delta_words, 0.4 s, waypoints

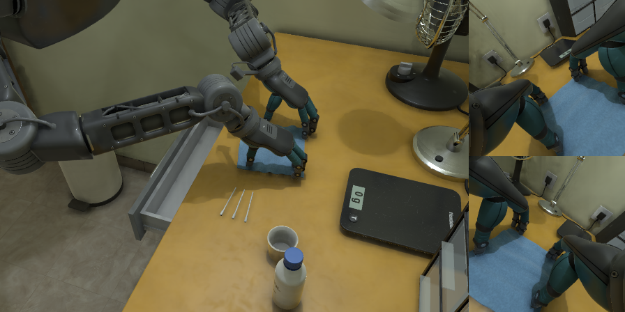R 82 647 618, 3 100 8, 99 -2 -13, 85, tips 15 -3 125, 21 94 126, 4 99 125, -13 94 122. L 121 646 734, -1 100 -8, -93 2 37, 85, tips 16 3 125, 21 -94 126, 4 -99 125, -13 -95 122. Base. Camera 1561, 0 71 70, 100 0 0

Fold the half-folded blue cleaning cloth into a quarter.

R left 1 down 4 away 1 tipaway 0 close 14t500509501i500497500m500495501r500498500 L down 2 away 1 tipaway 0 close 19t500487501i500505500m500505500r500503500 B500500500
